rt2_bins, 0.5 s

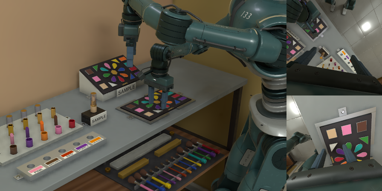R 386 -133 886, 0 0 -100, 78 -62 0, 53. L 481 17 1125, 0 0 -100, 0 100 0, 110. Base. Camera 368 1507 1672, 4 -91 -42, -100 -6 3

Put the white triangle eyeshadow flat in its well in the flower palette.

0 83 65 164 128 128 128 66 128 128 128 128 128 128 0 128 128 128
